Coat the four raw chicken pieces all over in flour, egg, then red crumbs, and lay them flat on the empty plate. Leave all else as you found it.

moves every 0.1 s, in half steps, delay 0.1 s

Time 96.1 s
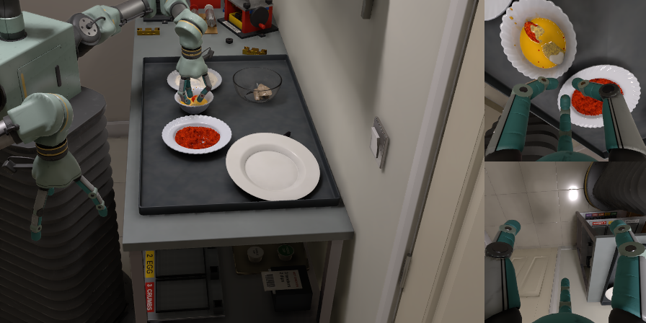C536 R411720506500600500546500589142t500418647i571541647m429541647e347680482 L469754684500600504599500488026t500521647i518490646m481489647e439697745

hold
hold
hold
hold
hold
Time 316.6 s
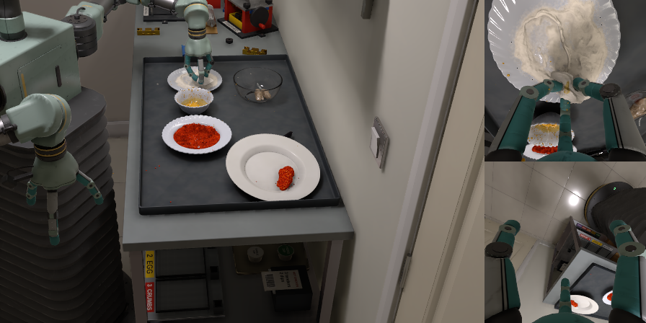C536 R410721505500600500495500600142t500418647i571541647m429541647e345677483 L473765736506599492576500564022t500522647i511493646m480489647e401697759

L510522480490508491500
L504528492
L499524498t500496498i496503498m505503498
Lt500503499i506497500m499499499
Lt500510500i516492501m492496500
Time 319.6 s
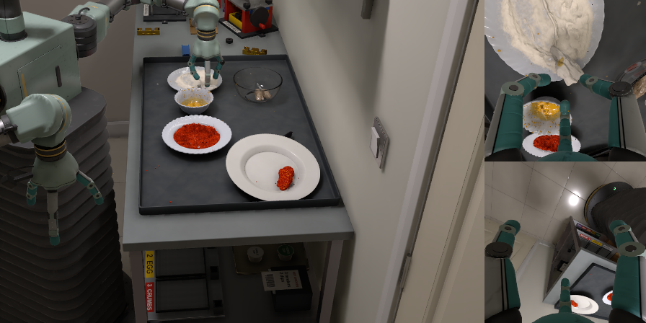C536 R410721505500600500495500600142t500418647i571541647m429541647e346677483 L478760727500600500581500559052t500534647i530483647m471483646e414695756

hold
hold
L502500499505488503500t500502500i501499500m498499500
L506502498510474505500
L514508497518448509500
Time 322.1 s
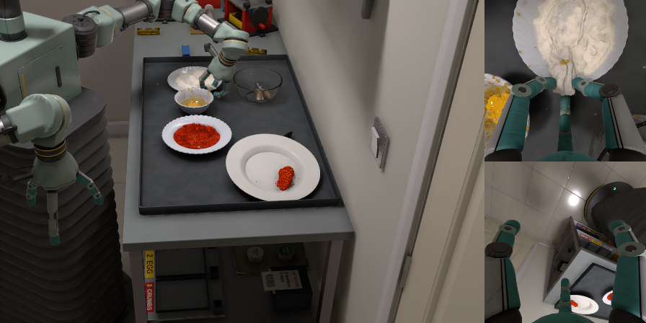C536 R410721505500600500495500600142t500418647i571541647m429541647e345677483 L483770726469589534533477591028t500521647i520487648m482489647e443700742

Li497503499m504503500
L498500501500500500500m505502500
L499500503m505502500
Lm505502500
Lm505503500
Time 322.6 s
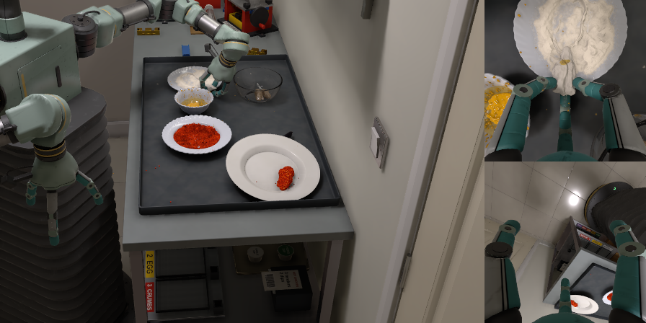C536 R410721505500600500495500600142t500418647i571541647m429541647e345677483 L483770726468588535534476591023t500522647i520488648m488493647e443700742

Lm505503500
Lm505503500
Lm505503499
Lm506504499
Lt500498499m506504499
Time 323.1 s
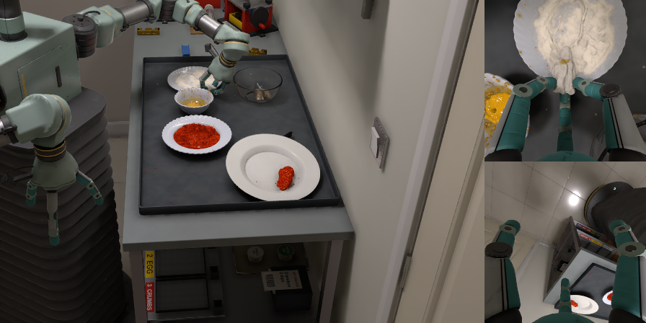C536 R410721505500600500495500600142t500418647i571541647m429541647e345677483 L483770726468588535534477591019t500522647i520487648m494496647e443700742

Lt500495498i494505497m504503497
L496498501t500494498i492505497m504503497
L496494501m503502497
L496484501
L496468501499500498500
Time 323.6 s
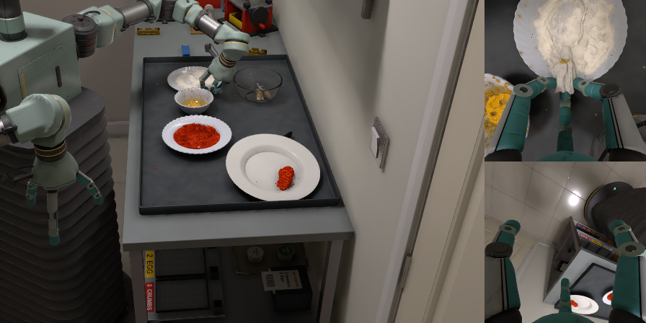C536 R410721505500600500495500600142t500418647i571541647m429541647e345677483 L483770726468588535534477591014t500522647i519488647m498499646e443700742

L496450501497500497500i494505497
L494442508487500487500
L490444520472500473500
Re504498501 L481452538456498456500e375484567
L475464551438498441500e325502576
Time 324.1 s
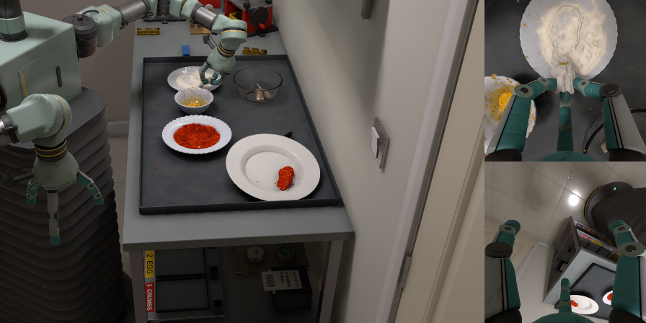C536 R411721505500600500495500600142t500418647i571541647m429541647e345677483 L483762728473592529533480592013t500521647i518488647m498499645e438698746

L470474556426496430500e294534571
L471480558420496424500e285570551
L473482558419496422500e303602524
L475484557421496421500e330626498
L474490553430496431500e365626480
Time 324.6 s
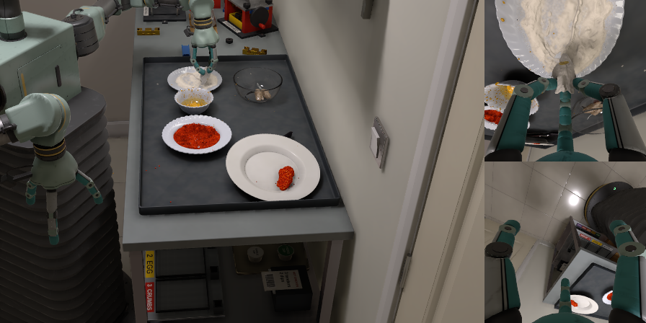C536 R410720506500600500495500600142t500418647i571541647m429541647e345677483 L479757738517597482529512595013t500521647i517488647m498499645e400705759

L472500549443496443500
L468514544462498462500
L462526544
L459536541
L460542539
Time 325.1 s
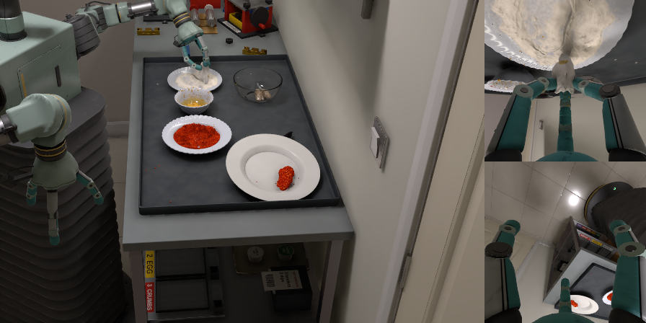C536 R410721505500600500495500600142t500418647i571541647m429541647e346677483 L475757747549572450536535586013t500521647i517489647m498499645e379724755

L463546534
L467550528500500500500e486522490
L473544522
L480534517
Lt500497499i497503498m498499500
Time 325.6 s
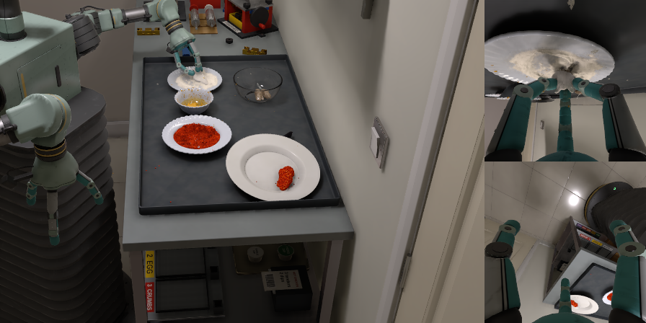C536 R410720505500600500495500600142t500418647i571541647m429541647e346677483 L468766753550570450536535586012t500521647i517489647m499500645e375727753

L494504506t500504499i504499499m486492502
L496494501t500511500i511496500m475485503
Lt500512500i512495500m474485502
Lt500509500i510496500
Lt500504500i505497500
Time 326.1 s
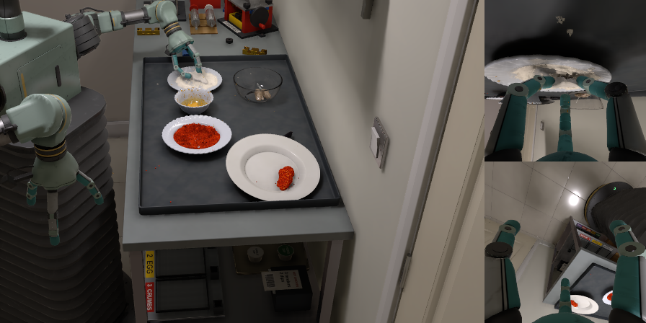C536 R410721505500600500495500600142t500418647i571541647m429541647e346677483 L467769755550571450536535586039t500531647i525485647m480488647e375728753

Lt500501500i502499500
hold
hold
L499484498503500503500t500501500i501499500m498499500
L503470495510500509500
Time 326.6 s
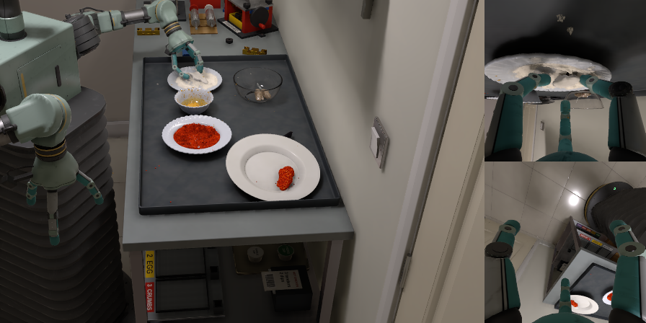C536 R410721505500600500495500600142t500418647i571541647m429541647e346677483 L467768755550571450536535586052t500535647i530483647m471483647e375728753

L512456485528500527500
L523450473548500547500t500501500e554392535
L534454463566500564500e603364537
L538466458573500573500e642360526
L536480463567500566500
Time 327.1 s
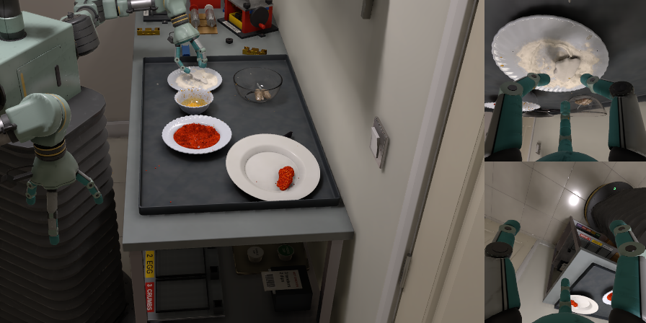C536 R410720506500600500495500600142t500418647i571541647m429541647e346677483 L469762752533589467530523592055t500536647i531482647m469482647e382713758

L528488470551500550500
L515494482531500530500
L504494492515500514500
L497496499
hold
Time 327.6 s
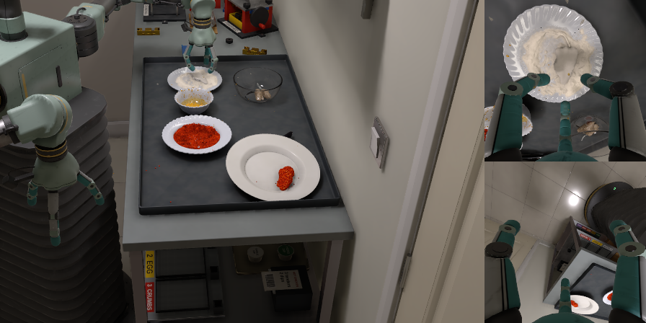C536 R411721505500600500495500600142t500418647i571541647m429541647e346677483 L474760748501600499526501597055t500536647i531482647m469482647e403697758

hold
hold
hold
hold
hold
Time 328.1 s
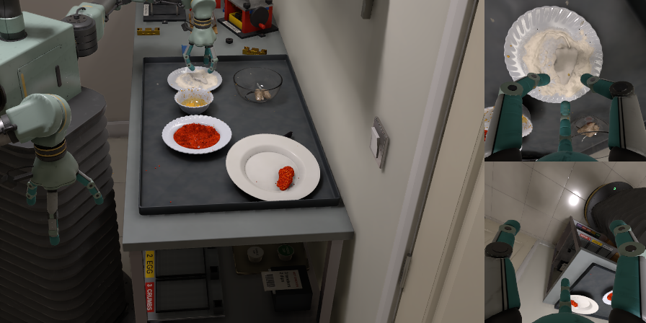C536 R410721505500600500495500600142t500418647i571541647m429541647e346677483 L474760748500600500526500596055t500536647i531482647m469482647e404696758

hold
hold
hold
hold
hold
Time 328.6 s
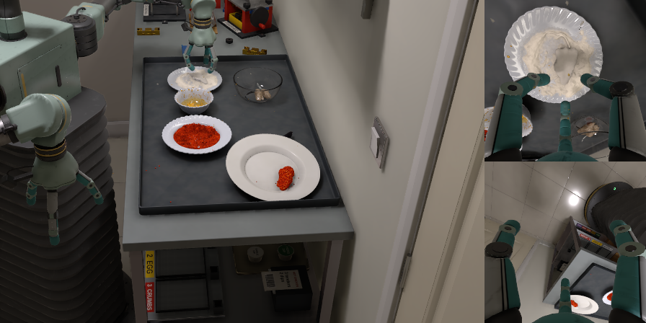C536 R410720505500600500495500600142t500418647i571541647m429541647e346677483 L474760748500600500526500596055t500536647i531482647m469482647e404696758

hold
hold
hold
hold
hold
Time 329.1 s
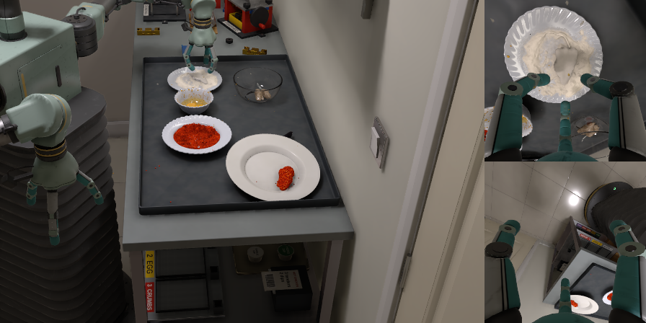C536 R410721505500600500495500600142t500418647i571541647m429541647e346677483 L474760748500600500526500596055t500536647i531482647m469482647e404696758

hold
hold
hold
hold
hold
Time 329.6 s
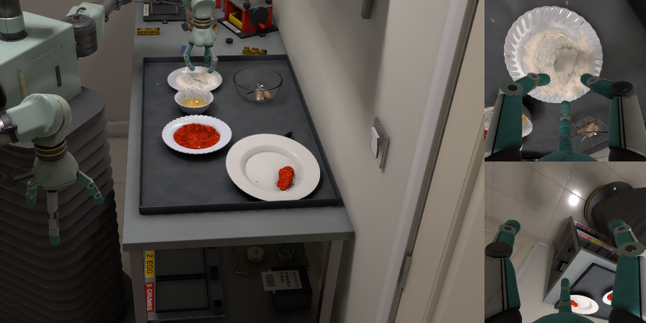C536 R410721505500600500495500600142t500418647i571541647m429541647e346677483 L474760748500600500526500596055t500536647i531482647m469482647e404696758

hold
hold
hold
hold
hold
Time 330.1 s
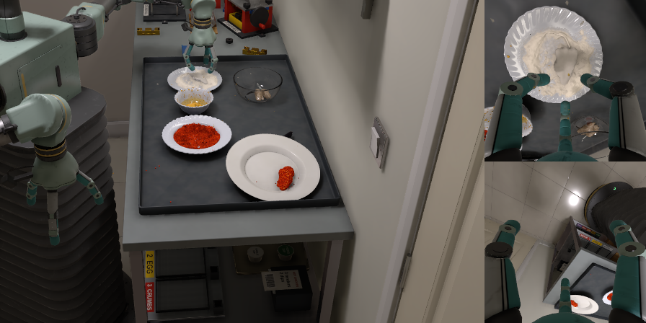C536 R410721505500600500495500600142t500418647i571541647m429541647e346677483 L474760748500600500526500596055t500536647i531482647m469482647e404696758

hold
hold
hold
hold
hold
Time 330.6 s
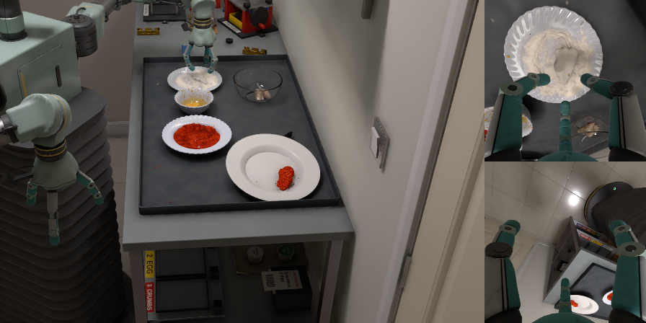C536 R410721505500600500495500600142t500418647i571541647m429541647e346677483 L474760748500600500526500596055t500536647i531482647m469482647e404696758

hold
hold
hold
hold
hold
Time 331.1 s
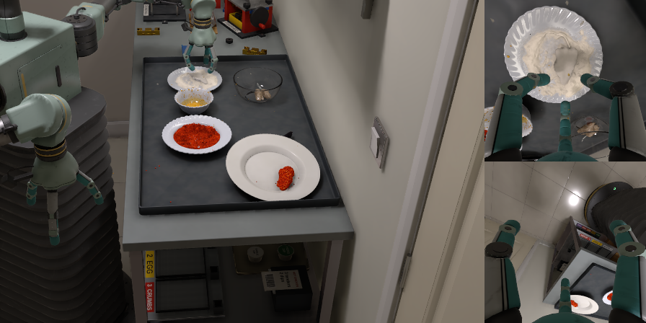C536 R410721505500600500495500600142t500418647i571541647m429541647e346677483 L474760748500600500526500596055t500536647i531482647m469482647e404696758

hold
hold
hold
hold
hold
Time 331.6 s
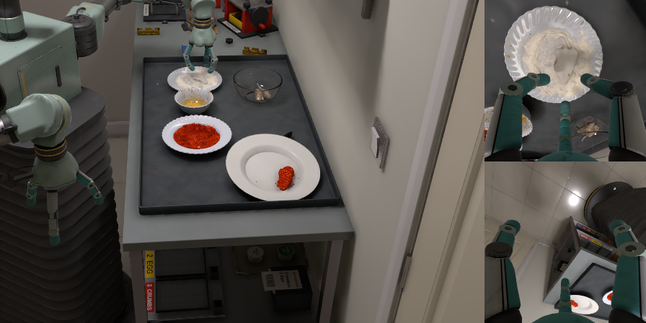C536 R410721505500600500495500600142t500418647i571541647m429541647e346677483 L474760748500600500526500596055t500536647i531482647m469482647e404696758

hold
hold
hold
hold
hold
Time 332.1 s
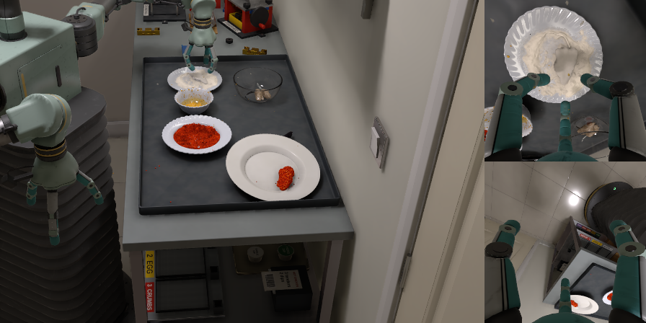C536 R410721505500600500495500600142t500418647i571541647m429541647e346677483 L474760748500600500526500596055t500536647i531482647m469482647e404696758

hold
hold
hold
hold
hold
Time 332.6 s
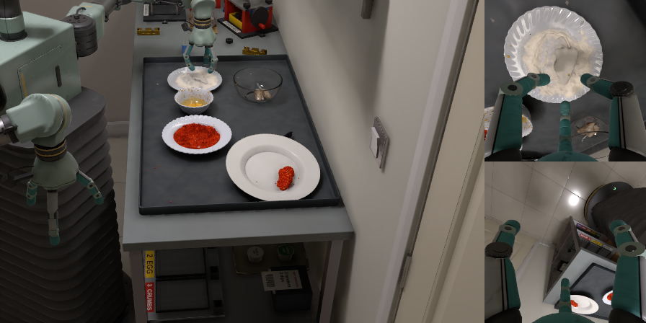C536 R410721505500600500495500600142t500418647i571541647m429541647e346677483 L474760748500600500526500596055t500536647i531482647m469482647e404696758

hold
hold
hold
hold
hold
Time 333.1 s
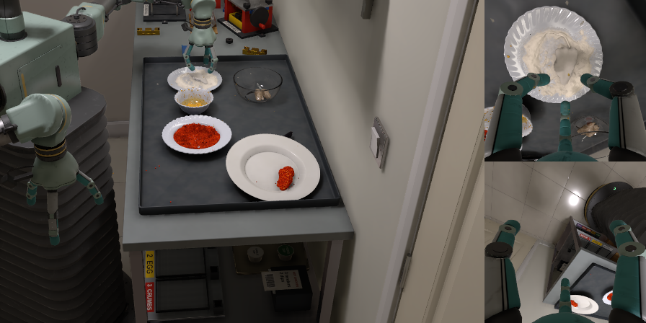C536 R410721505500600500495500600142t500418647i571541647m429541647e346677483 L474760748500600500526500596055t500536647i531482647m469482647e404696758

hold
hold
hold
hold
hold
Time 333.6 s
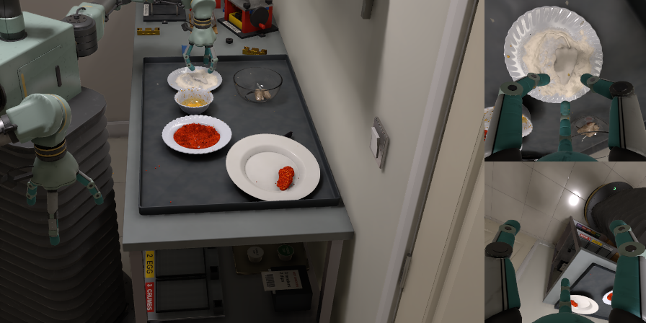C536 R410721505500600500495500600142t500418647i571541647m429541647e346677483 L474760748500600500526500596055t500536647i531482647m469482647e404696758

hold
hold
hold
hold
hold
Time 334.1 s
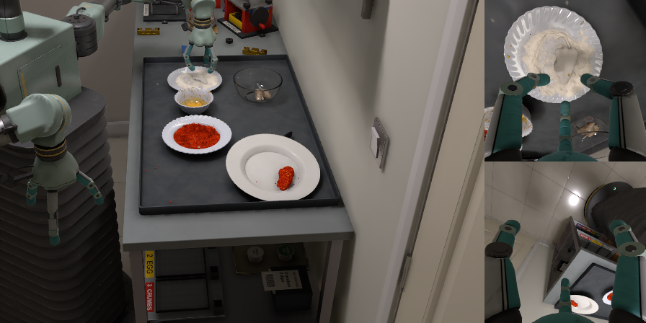C536 R410721505500600500495500600142t500418647i571541647m429541647e346677483 L474760748500600500526500596055t500536647i531482647m469482647e404696758

hold
hold
hold
hold
hold
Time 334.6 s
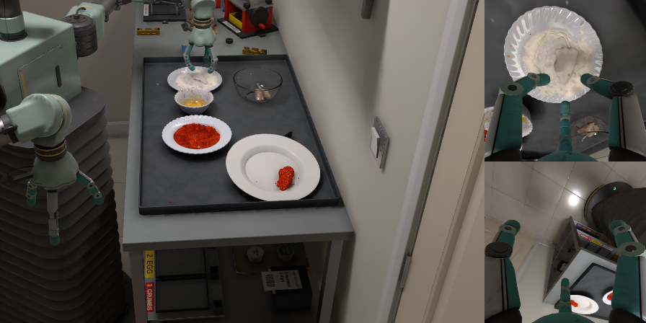C536 R410721505500600500495500600142t500418647i571541647m429541647e346677483 L474760748500600500526500596055t500536647i531482647m469482647e404696758

hold
hold
hold
hold
hold
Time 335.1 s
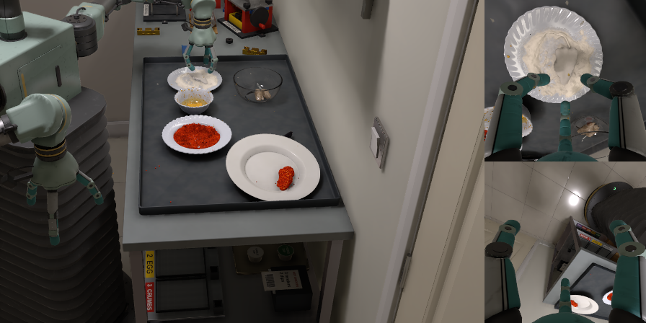C536 R410721505500600500495500600142t500418647i571541647m429541647e346677483 L474760748500600500526500596055t500536647i531482647m469482647e404696758

hold
hold
hold
hold
hold
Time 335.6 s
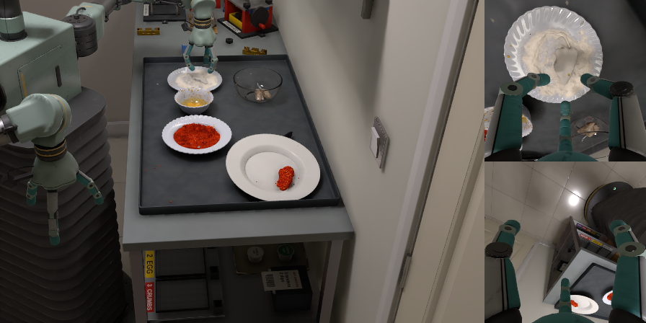C536 R410721505500600500495500600142t500418647i571541647m429541647e346677483 L474760748500600500526500596055t500536647i531482647m469482647e404696758

hold
hold
hold
hold
hold
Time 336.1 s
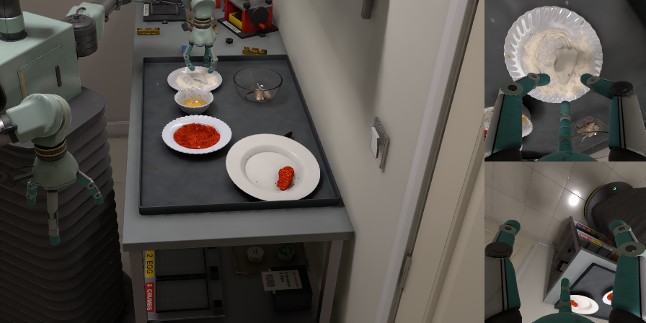C536 R410721505500600500495500600142t500418647i571541647m429541647e346677483 L474760748500600500526500596055t500536647i531482647m469482647e404696758

hold
hold
hold
hold
hold
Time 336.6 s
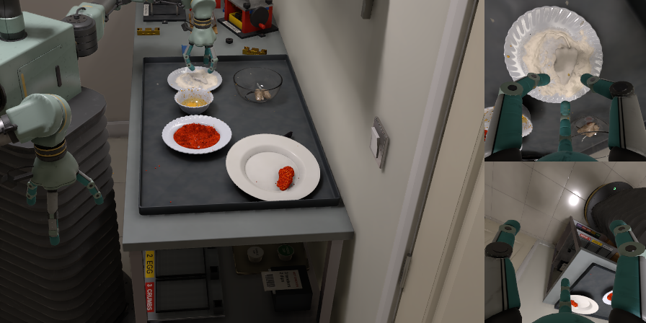C536 R410721505500600500495500600142t500418647i571541647m429541647e346677483 L474760748500600500526500596055t500536647i531482647m469482647e404696758

hold
hold
hold
hold
hold
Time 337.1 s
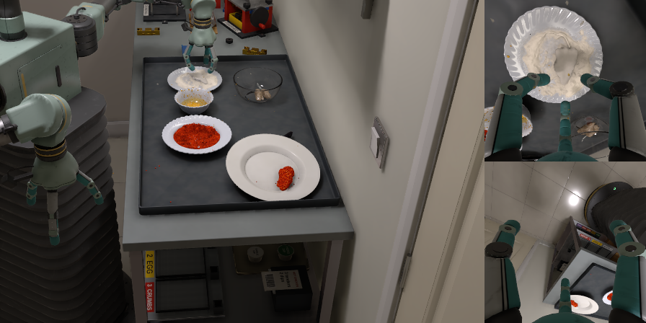C536 R410721505500600500495500600142t500418647i571541647m429541647e346677483 L474760748500600500526500596055t500536647i531482647m469482647e404696758

hold
hold
hold
L497498499509488501500t500497500i498501500m503501500
L496502499518474504500t500497499i497502499m503502499
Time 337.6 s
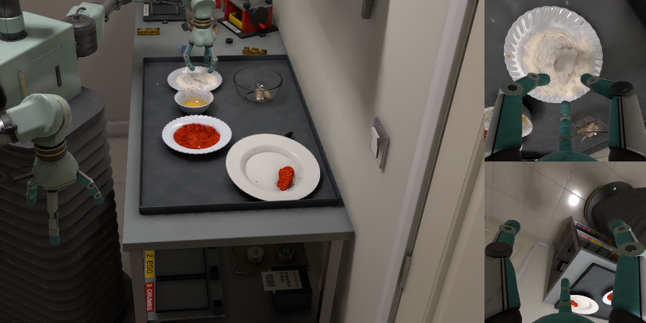C536 R410721505500600500495500600142t500418647i571541647m429541647e346677483 L474760748500600500526500596055t500536647i531482647m469482647e404696758

L495506497534452508500t500495499i495503499m506503499
L495510497548432511500t500499500i499501500m501501500
L495514497559418512500t500496499i496502499m504502499
L496516499563412513500t500499501i500500501m500500501
L496516501565412512500t500498499i497502499m504502499
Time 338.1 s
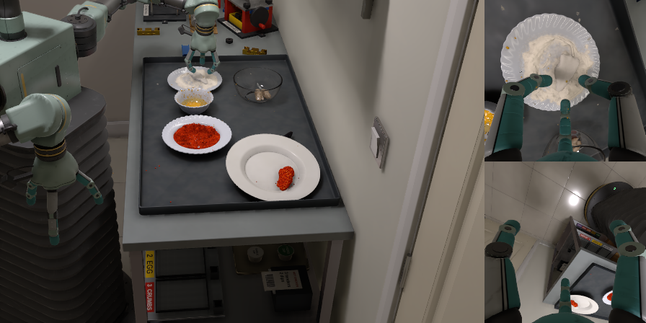C536 R410720505500600500495500600142t500418647i571541647m429541647e346677483 L473761748491597522494478597046t500532646i527484646m473485646e412694757

L496518501561416511500t500501501i501500501m499499501
L496526501547434507500
L496532501531456504500
L496532501518476502500
L496526501t500495500i496502500m504502500
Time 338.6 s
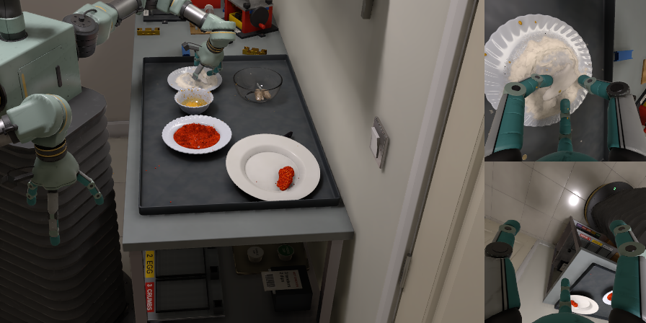C536 R411721505500600500495500600142t500418647i571541647m429541647e345677483 L472766749467583545453444568046t500531647i527485647m474485647e430696750

L496518499t500494500m505503500
L497510499500500500500t500494500i495503500
Lt500494500i495503500m505503500
L497502499t500494500i495503500m505503500
L497502499t500494500i495502500m505503500
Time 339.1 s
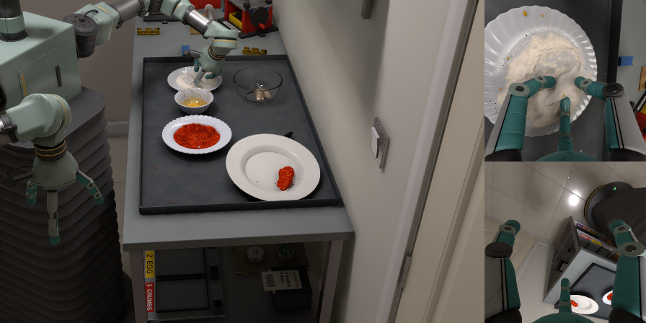C536 R410720505500600500495500600142t500418647i571541647m429541647e345677483 L472770750464581546450441564034t500524647i522488647m478487647e433697749

L497502499t500494500i495502500m506503500
Lt500494500i494502500m506503500
L498500501t500494499i494502499m507502499
Lt500494500i494502499m507502499
Lt500495500i493502499m508503499
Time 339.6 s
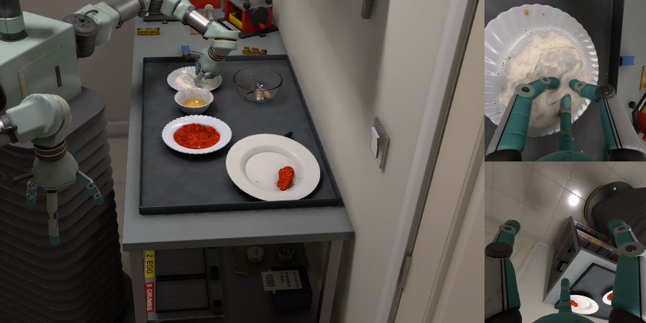C536 R410721505500600500495500600142t500418647i571541647m429541647e345677483 L472771749464581546450441564019t500515647i518491647m483492648e433697748

Lt500495500
Lt500493499i497500499m504500498
Lt500493499
Lt500496499i496501499m506501498
Lt500495497i491504497m511504496
